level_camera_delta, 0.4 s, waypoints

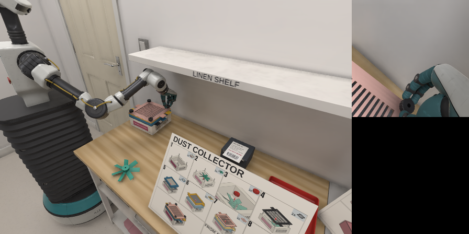R -57 526 922, 0 100 0, 51 0 86, 17, tips 15 32 124, 23 63 125, 6 64 125, -10 42 56, -22 41 51. Base. Camera 647, -1 55 83, 100 1 0

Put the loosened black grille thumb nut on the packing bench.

R519487464500506500485t502515495i499492498m500492497r500500500l500500500 B500500500
